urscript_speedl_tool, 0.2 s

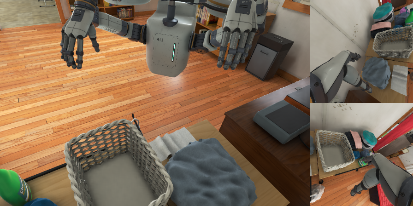R -205 286 532, 0 100 0, -28 0 -96, 96, tips 15 -12 123, 21 106 124, 4 106 125, -13 107 122, -28 104 102. L 205 225 469, 0 100 0, 28 0 96, 96, tips 15 12 123, 21 -106 124, 4 -106 125, -13 -107 122, -28 -104 102. Camera 1423, 3 67 74, 100 -5 0

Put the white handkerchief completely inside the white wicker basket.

speedl(in_tool([0.000, 0.000, 0.000, 0.00, 0.00, 0.00]), a=5) # right
rq_move(0) # right
set_thumb([0.000, 0.005, 0.000]) # right
set_index([0.000, -0.005, 0.000]) # right
set_middle([0.000, -0.005, 0.000]) # right
set_ring([0.000, -0.005, 0.000]) # right
set_little([0.000, -0.005, 0.000]) # right
speedl(in_tool([0.000, 0.000, 0.000, 0.00, 0.00, 0.00]), a=5) # left
rq_move(0) # left
set_thumb([0.000, 0.000, 0.000]) # left
set_index([0.000, 0.000, 0.000]) # left
set_middle([0.000, 0.000, 0.000]) # left
set_ring([0.000, 0.000, 0.000]) # left
set_little([0.000, 0.000, 0.000]) # left
